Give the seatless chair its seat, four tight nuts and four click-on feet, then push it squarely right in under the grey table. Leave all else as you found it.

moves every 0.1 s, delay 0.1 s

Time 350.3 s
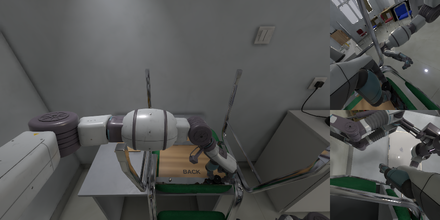C536 R579677303430537561429467438000t583618598i533601630m507605637e602650185 L553642326499600500403499526011t521463653i524419654m509445587e419575322 E500535

Lt497483496i504517495
Lt498482496i505517495
Lt498481496i505518495
Lt498480496i504519495
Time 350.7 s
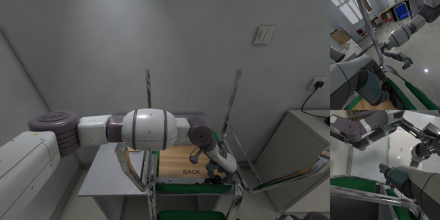C536 R579677303430537561429467438000t583618598i533601630m507605637e602650185 L553642326500600500403499526010t516462653i528420654m509445587e419575322 E500535

Lt499479497i503519495
Lt501479497i501519495
Li499519494
Lt497497500i503503500
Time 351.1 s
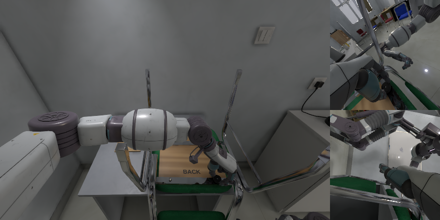C536 R579677303430537561429467438000t583618598i533601630m507605637e602650186 L553642326499600500403499526002t507457653i538425655m509445587e419575322 E500535

Lt496500500i504500500
Lt495501500i503499500
Lt500504499i500496499
L500501500t508508500i493492500
